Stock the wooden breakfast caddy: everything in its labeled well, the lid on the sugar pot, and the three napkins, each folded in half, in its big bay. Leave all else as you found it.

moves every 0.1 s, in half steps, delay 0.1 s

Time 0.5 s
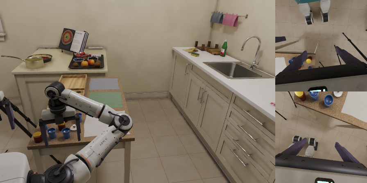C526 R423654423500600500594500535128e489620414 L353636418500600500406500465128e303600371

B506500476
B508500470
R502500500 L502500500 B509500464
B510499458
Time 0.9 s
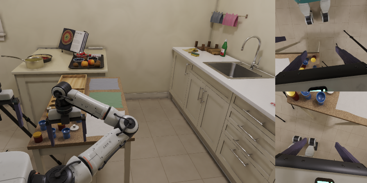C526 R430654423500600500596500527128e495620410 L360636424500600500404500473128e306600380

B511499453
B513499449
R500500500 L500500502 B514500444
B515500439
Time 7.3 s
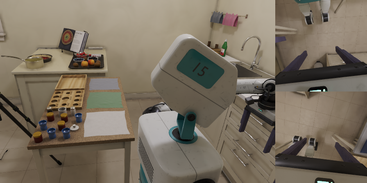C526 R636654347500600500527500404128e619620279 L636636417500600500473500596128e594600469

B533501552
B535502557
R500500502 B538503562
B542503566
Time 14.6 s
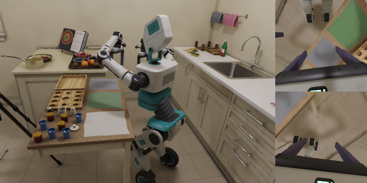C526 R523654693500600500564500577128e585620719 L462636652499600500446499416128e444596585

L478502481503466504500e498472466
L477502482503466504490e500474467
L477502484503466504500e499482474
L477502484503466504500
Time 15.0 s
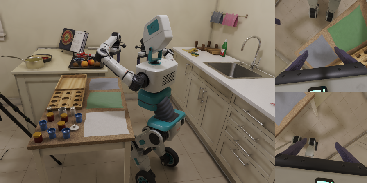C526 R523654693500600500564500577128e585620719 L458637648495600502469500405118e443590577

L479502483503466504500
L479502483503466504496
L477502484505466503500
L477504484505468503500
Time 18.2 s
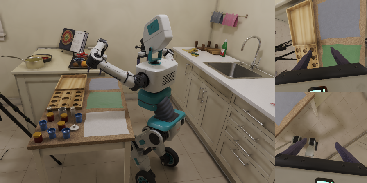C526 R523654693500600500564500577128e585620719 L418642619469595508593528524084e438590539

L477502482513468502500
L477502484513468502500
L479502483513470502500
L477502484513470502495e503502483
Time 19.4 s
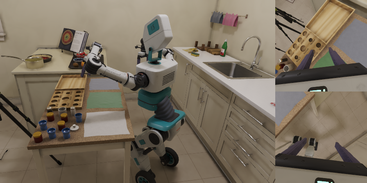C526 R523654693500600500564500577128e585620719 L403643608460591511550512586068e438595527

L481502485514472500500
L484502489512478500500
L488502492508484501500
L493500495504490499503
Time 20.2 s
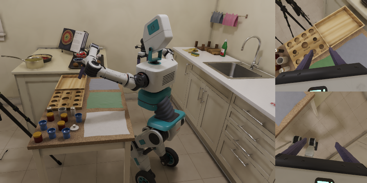C526 R523654693500600500564500577128e585620719 L397644604457589512526500596071e438597523

hold
L500500500500500500500
hold
hold
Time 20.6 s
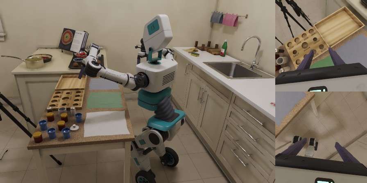C526 R523654693500600500564500577128e585620719 L397644604456589512526500596067e438597523

L501502492500498500500
L501504482500496500500
L502506463500494500500
L503510447500492500500
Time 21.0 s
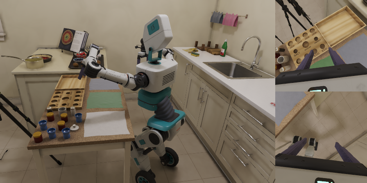C526 R523654693500600500564500577128e585620719 L398644601456589511524500597067e439598521

L505514434500488498500
L503514426500486498500
L503514424500486500500e521530448
L505516422498486500500
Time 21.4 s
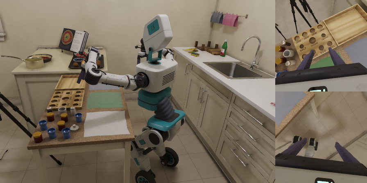C526 R523654693500600500564500577128e585620719 L398647586455589507516499599067e441604511

L505516424498486498500
L503516422500486498500
L503514422500486500500
L505514424498486500500
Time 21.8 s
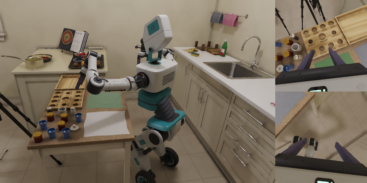C526 R523654693500600500564500577128e585620719 L399651569455589503505499600067e446614500

L504512432498488500500
L502512443498490500500
L503510459498492500500
L502504475
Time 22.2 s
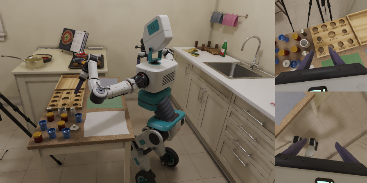C526 R523654693500600500564500577128e585620719 L400653555455589499497500600067e451625492

L500502488
L499502496500498500500
L500500500
hold
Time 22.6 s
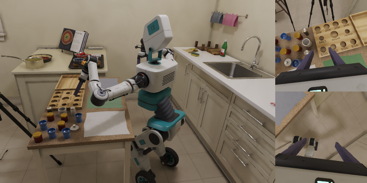C526 R523654693500600500564500577128e585620719 L400654553454589498495500600067e453628491

L500500500500500500503
L495502493
L487502486
L477502475500502500495
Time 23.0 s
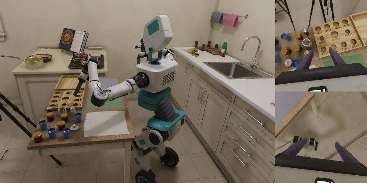C526 R523654693500600500564500577128e585620719 L399654552454589498495500600070e453628491

L470504465500502500494
L462508454500502500500
L457506449498502500500
L456506445498502500500
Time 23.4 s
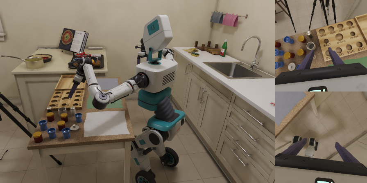C526 R523654693500600500564500577128e585620719 L392655543455589499497500600064e455632489

L456508445500502500497e511526494
L454506445500502502500
L454506447500504502500
L454508447
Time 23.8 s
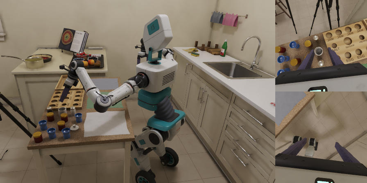C526 R523654693500600500564500577128e585620719 L382657531455589500499500600061e458637487

L454506447498502500500
L456506447498502500500
L457508449500502502497
L462514456
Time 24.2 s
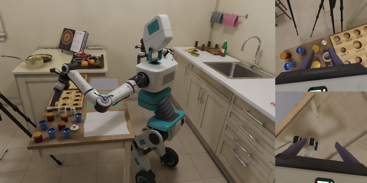C526 R523654693500600500564500577128e585620719 L372658519455590501501500600061e458637487

L471520464
L482524477498500502500e502512500
L490528488e502514500
L495522497e506510497
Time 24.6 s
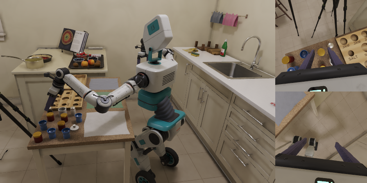C526 R523654693500600500564500577128e585620719 L366663512455589501502500600058e458637487

L500514500e502508500
L500506500e502506500
hold
hold
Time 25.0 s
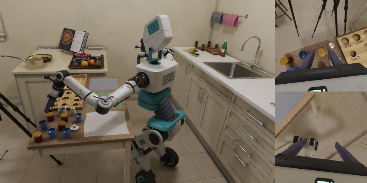C526 R523654693500600500564500577128e585620719 L366666512454589501502500600058e459639487

hold
L500502500500504498500
L500504500500510498503
L500506502500516500500
L500510502500520500497
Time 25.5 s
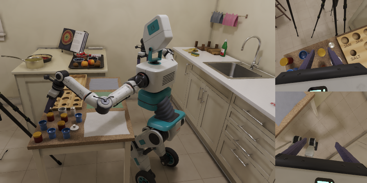C526 R523654693500600500564500577128e585620719 L366666512455589502505500600058e459639486

L500514500500524500500
L500518500500526500493
L500520502500520500500
L500524502500514500500
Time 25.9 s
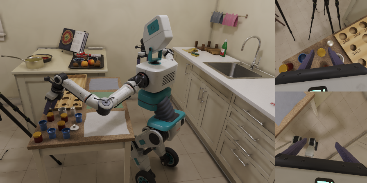C526 R523654693500600500564500577128e585620719 L366669512456589510523500597061e461641486

L500528500500508500500
L502530500
L500526500e508516499
L500522500
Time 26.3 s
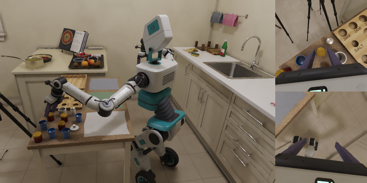C526 R523654693500600500564500577128e585620719 L366675512457589513530500596054e462643485

L500516500
L500512500
hold
hold
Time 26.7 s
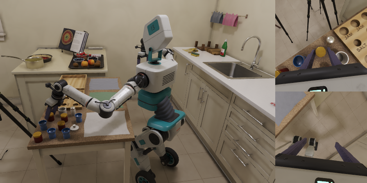C526 R523654693500600500564500577128e585620719 L366679512457589513529500596054e463644485

hold
L500500500500500500496
hold
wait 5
L500500500500500500496
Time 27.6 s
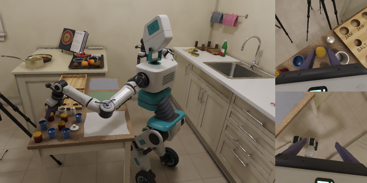C526 R523654693500600500564500577128e585620719 L366679512457589513529500596050e463645485

hold
L500500500500500500496
hold
L500500500500500500496
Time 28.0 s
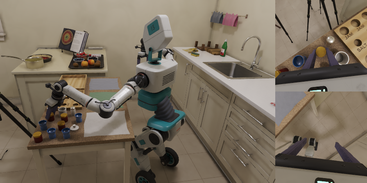C526 R523654693500600500564500577128e585620719 L366679512457589513529500596042e463645485

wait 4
L500496500
L500490500
L500480500
L500470500
L500456500
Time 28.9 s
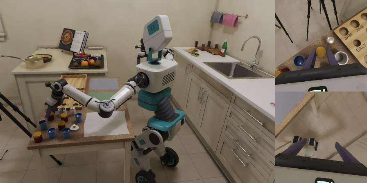C526 R523654693500600500564500577128e585620719 L366677512457589513529500596042e463644485

L500448502
L499442506
L498444511
L493454528
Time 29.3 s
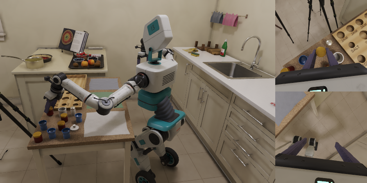C526 R523654693500600500564500577128e585620719 L366666513457589513529500596042e460639486

L488468547
L483482568
L480492583
L479498591502500502500
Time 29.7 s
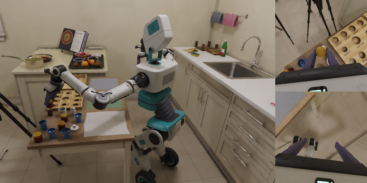C526 R523654693500600500564500577128e585620719 L363659523457590513529501596042e455631489

L479500591502498502500
L479498591e470450536
L477498591
L477496591
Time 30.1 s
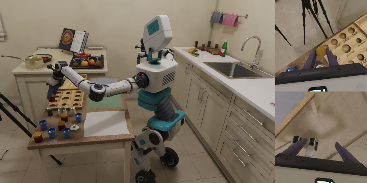C526 R523654693500600500564500577128e585620719 L359659543457589512528500596042e448621496

L479500591
L477498591500498502500
L477498591
L480500593e472464572
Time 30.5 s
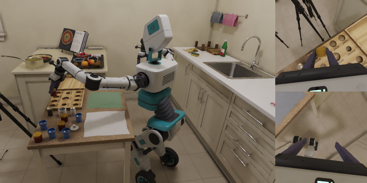C526 R523654693500600500564500577128e585620719 L354658563457589512528500596042e440611508

L479498591
L477496591
L479500589500498500500
L481506580
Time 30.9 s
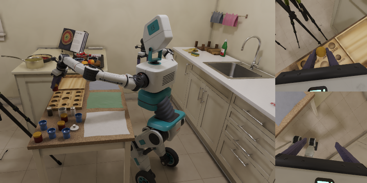C526 R523654693500600500564500577128e585620719 L349658584457589512527500596042e434605526

L485514566
L487526545
L492536526
L496540511
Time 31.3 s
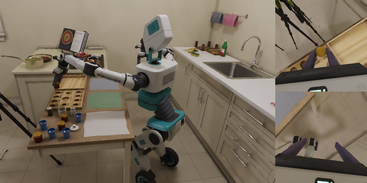C526 R523654693500600500564500577128e585620719 L346662598457589511526501596042e431605541

L500536502
L502528500
L500516500
L500508500
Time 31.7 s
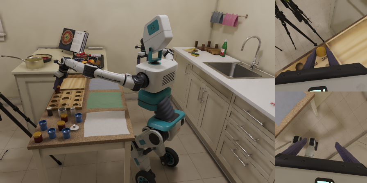C526 R523654693500600500564500577128e585620719 L345670600456589512526500596042e430608541

hold
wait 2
L500500500
L500502500
L502506500
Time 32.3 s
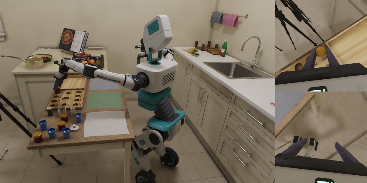C526 R523654693500600500564500577128e585620719 L345671600456589512526500596042e430609541

L502510500
L500512500
L500512500
L500512500
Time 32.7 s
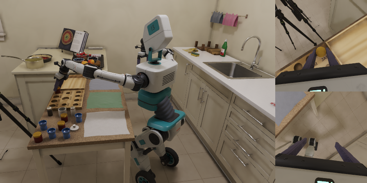C526 R523654693500600500564500577128e585620719 L345673600456589512526500596042e430609541

L500514500
L500514500
L500510500
L500506500
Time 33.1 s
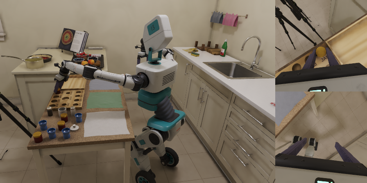C526 R523654693500600500564500577128e585620719 L345676600456589512526500596042e430611541

L500504500
hold
hold
hold
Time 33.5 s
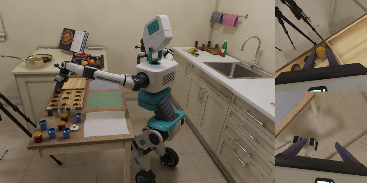C526 R523654693500600500564500577128e585620719 L345677600456589512526500596042e429611541

L500500500500500500514
L500500500500500500510
hold
hold
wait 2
